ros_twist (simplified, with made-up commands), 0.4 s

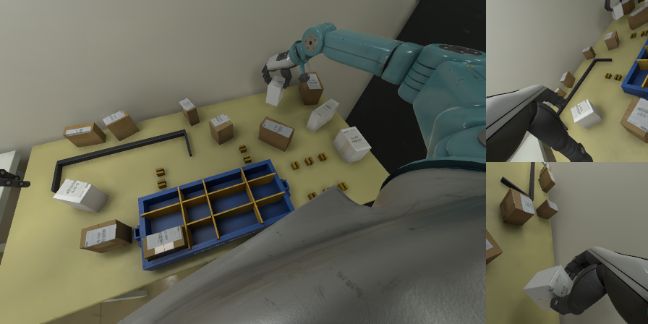R 582 -465 145, 15 -23 -96, 85 53 1, 44, tips 15 15 124, 21 74 125, 5 74 125. L 468 310 216, 0 0 -100, -86 50 0, 96, tips 15 12 123, 21 -106 124, 4 -106 125. Base. Head -31 58. Camera 109 -36 603, 45 -27 -85, -52 -86 0

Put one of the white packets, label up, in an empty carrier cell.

right_twist: {linear: {x: -0.112, y: 0.168, z: 0.077}, angular: {x: 0.03, y: 0.03, z: 0.85}}
right_gripper: {position: 0.029}
right_thumb: {thumb_x: 0.000, thumb_y: 0.000, thumb_z: 0.000}
right_index: {index_x: 0.000, index_y: 0.000, index_z: 0.000}
right_middle: {middle_x: 0.000, middle_y: 0.000, middle_z: 0.000}
left_twist: {linear: {x: 0.000, y: 0.000, z: 0.000}, angular: {x: 0.00, y: 0.00, z: 0.00}}
left_gripper: {position: 0.096}
left_thumb: {thumb_x: 0.000, thumb_y: 0.000, thumb_z: 0.000}
left_index: {index_x: 0.000, index_y: 0.000, index_z: 0.000}
left_middle: {middle_x: 0.000, middle_y: 0.000, middle_z: 0.000}
cmd_vel: {linear: {x: 0.000, y: 0.000}, angular: {z: 0.000}}
head: {pan: 0.00, tilt: 0.00}
